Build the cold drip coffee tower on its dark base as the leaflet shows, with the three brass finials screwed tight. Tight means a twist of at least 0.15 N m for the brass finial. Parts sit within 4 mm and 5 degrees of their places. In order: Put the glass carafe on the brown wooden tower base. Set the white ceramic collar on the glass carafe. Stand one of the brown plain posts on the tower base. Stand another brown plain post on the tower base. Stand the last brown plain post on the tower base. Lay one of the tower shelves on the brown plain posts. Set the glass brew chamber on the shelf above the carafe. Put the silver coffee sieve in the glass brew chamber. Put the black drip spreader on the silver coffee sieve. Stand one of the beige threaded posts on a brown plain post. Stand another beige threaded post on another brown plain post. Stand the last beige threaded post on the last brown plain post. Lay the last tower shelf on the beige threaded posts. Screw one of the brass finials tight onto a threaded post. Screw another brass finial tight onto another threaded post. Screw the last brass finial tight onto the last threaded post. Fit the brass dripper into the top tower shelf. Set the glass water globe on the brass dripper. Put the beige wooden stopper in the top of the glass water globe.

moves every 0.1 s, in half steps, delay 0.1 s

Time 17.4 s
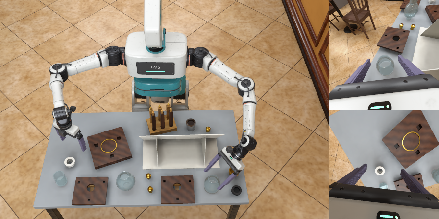C551 R367878499500600500588500453128e348818571 L546893454440571463448499585104e591825551

L500568500
L500552500
L500532500
L500516500
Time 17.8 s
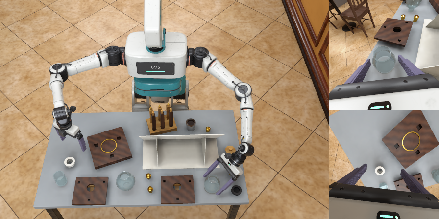C551 R367878499500600500588500453128e348818571 L546906454439571463448499585104e588832549

hold
L500502500
L500500500498500500460
L500500500498500500460
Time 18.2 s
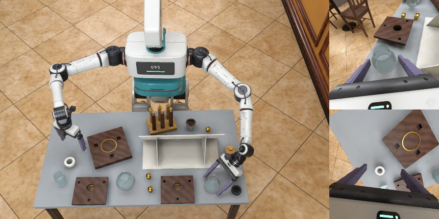C551 R367878499500600500588500453128e348818571 L546907453440571463448500585104e588834549

L502500500500500500460
hold
L500500500500500500460
L500500500500500500490
